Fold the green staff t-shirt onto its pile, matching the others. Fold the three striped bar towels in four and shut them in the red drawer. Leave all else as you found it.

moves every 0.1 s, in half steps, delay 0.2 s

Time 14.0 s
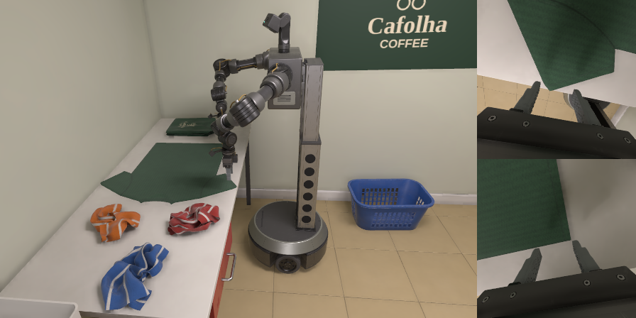C527 R469717744500600501512499599055e470616795 L481717620501600500512500599054e502613575

R500528500 L504528499
R500520500 L500520500
R500520500 L500518500
R500516500 L500516500
R500514500 L500512500
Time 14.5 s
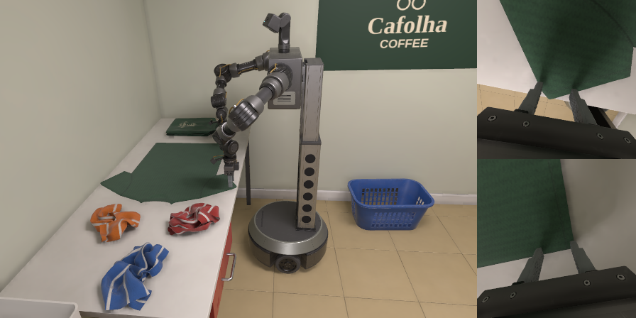C527 R469725744500600501512499599050e471622793 L482726619500600500512500599050e501616576

R500510500 L501510502
R500508500 L501508502
hold
R500506500
hold
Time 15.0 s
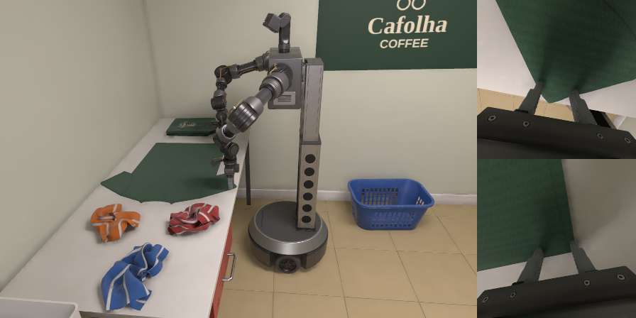C527 R469728744500600501512499599050e472623793 L482728619500600500512500599050e501617576

hold
R500508497500500500494 L500506500499500498494
R499508496500500500490 L500508500499500498490
R500508493
R500508493500500500494 L498508497500500500494
R500508493
R500508493499500498495 L499508496498498501495
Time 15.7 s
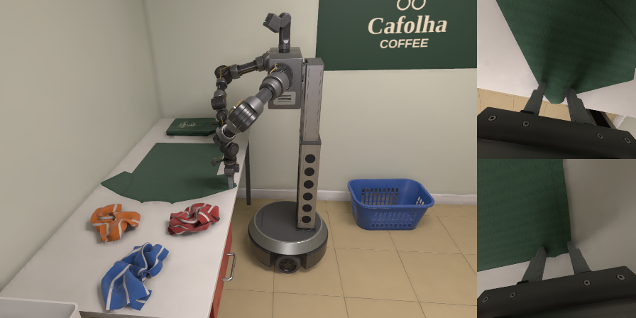C527 R469728743499600501512499599035e471623792 L482728620500600501512499599035e501617576

R500508493
R500508493499500498494 L500508497499500498494
R500508493
R499508491499500498495 L500508497499500498495
R500508490
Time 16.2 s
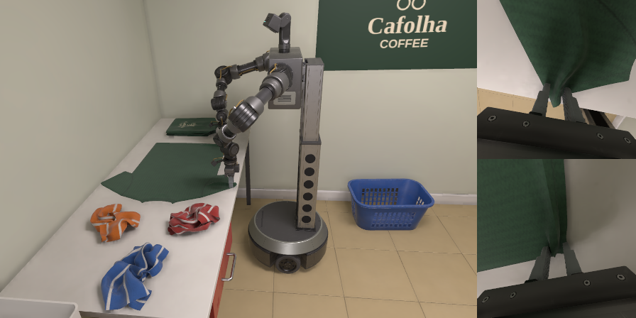C527 R468728742499600501512499599024e471624791 L482728620500600501511499599024e501617576

R500508490500500500495 L499508496498500501494
hold
R500508493499498498495 L499508496499500498496
R500508493 L500508497499500498500
R500508490499500498497 L499508498499500498496
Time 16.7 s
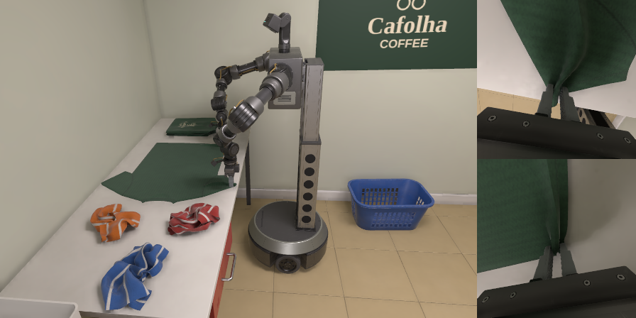C527 R468728740499600501512499599010e471624789 L483728620500600501511500599011e501617576

R500508490
R499508491
hold
hold
R500508497
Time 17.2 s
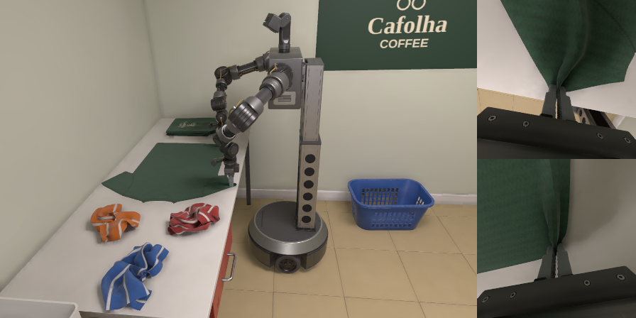C527 R468728738499600501512499599006e471624788 L483728620500600500511500599005e501617576

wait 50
R499504498 L498496497498500501500
R499498498499500498500 L495484496
R494490499499500498495 L487470499
R491482501 L482458503
R488476504 L475448506
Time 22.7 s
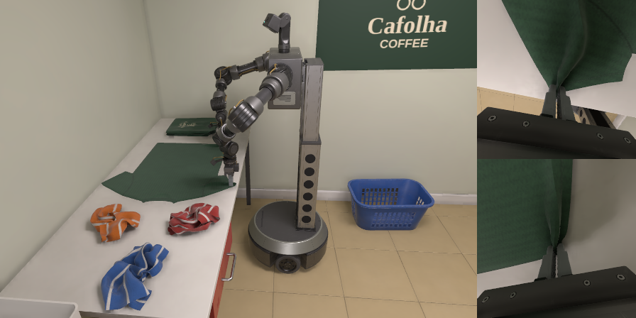C527 R468727738500600500512500599005e471623788 L481725619500600500511500599005e501616576

R486476505 L469446505
R484476502 L463448504
R481478501 L461450503
R481478501 L460452506e480472510
R481478504 L457454506
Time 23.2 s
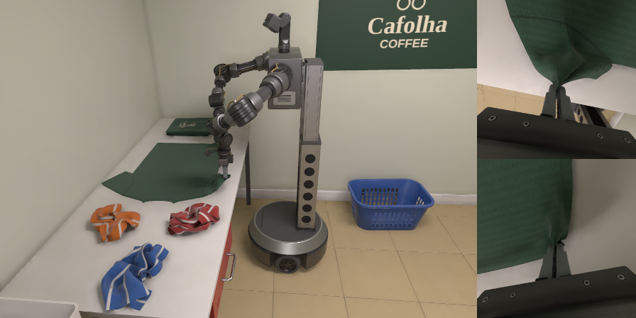C527 R464721738500600500512500599003e470619789 L473712620500600500511500599005e500610576

R481478504 L456454507
R481480504 L456456507
R480480502 L453458506
R477482502 L450458506
R477482502 L450460506
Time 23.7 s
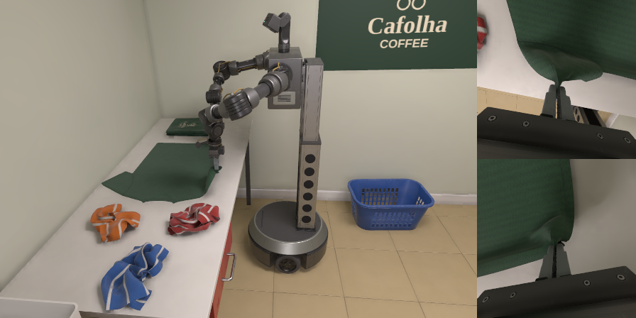C527 R459716739500600500512500599003e470614790 L462700622500600500511500599005e495604578

R475482503 L449462507
R477482502 L447466508
R475484503e499480498 L446468507
R475486503 L443470506e468476528
R473488504 L441474507e465466530
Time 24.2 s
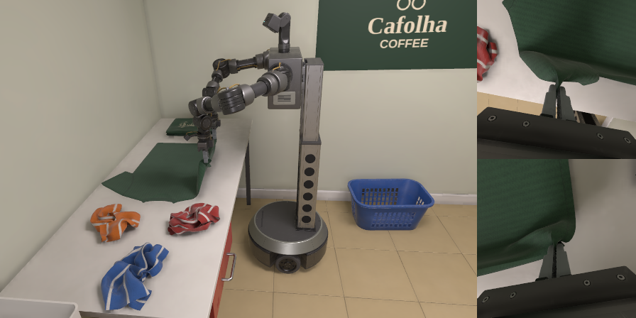C527 R453711740500600500512500599003e469611789 L449691623500600500511500599005e488600583

R473490504 L440478509e464470533
R472492505 L440480509500502503500
R472494505498500501500 L439486507499500506500
R471494504500500503500 L437490508500500507500
R472496503501500504500 L439498507501500509500
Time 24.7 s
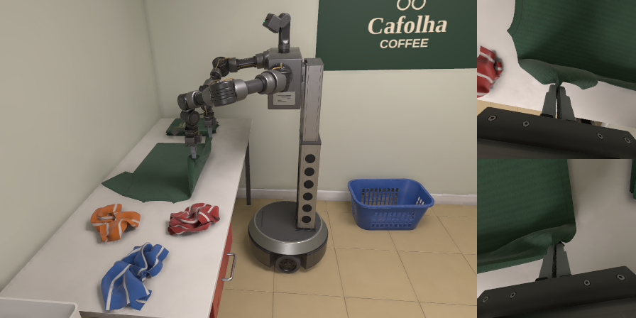C527 R445709741500600500512500599003e469608788 L433686625498600500511501599005e480595591

R471498504501500504500 L437502508501500512500
R471502504501500504500 L436508506500500514500
R471504504501500504500 L437512508500500514500
R473508504502500506500 L439518507502500516500
R473508504500500507500 L441522507502500516500
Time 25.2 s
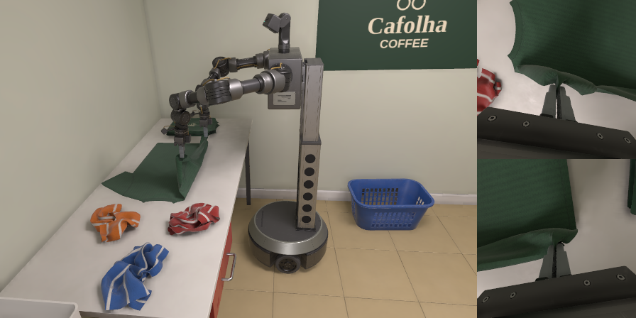C527 R438709741497600500512500599003e469608786 L418687627489599501512501599005e474596597

R475510503 L443526506502500516500
R472512503499500506500 L444528508502500516500
R473514504502500506500 L446532507502500516500
R475516503502500506500 L447534506500500514500
R477516502501500504500 L449536504502500513500
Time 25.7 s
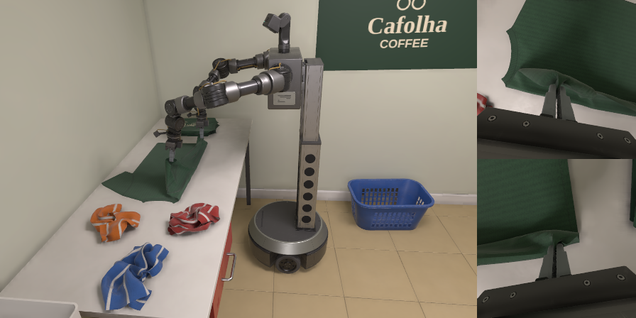C527 R431712743491600501512500599003e469611784 L403695629475597502512501599005e471602602

R477516502499500506500 L450538506501500512500
R478518503 L450540506501500512500
R478520503501500504500 L453542506501500512500
R478520503 L456544504501500509500
R480518502501500504500 L457546506500500507500
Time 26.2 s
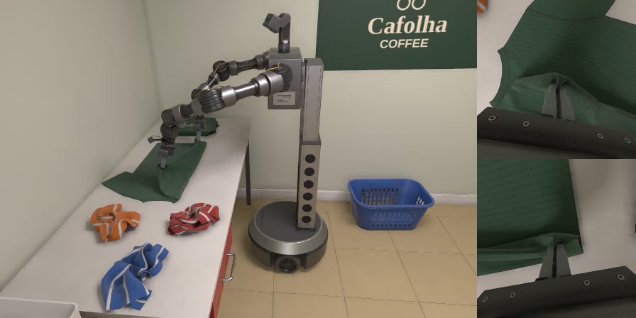C527 R426716743488599501512500599003e470615780 L391704630467594503512501599005e466610609

R481520504 L457548506500500507500
R482522503 L461550503
R484522502 L466548504
R488522501 L471544504500500503500
R490518503 L480540502
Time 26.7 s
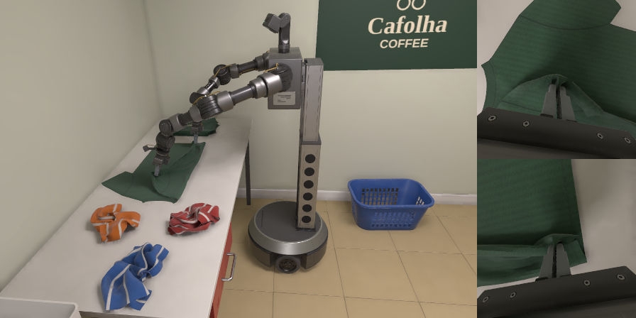C527 R421722744487599501512500599003e471620776 L381717632463593504512500599005e462622624

R493516500 L486536500
R496514501 L491528501
R498510501 L494520502
R498504501 L497510500
hold
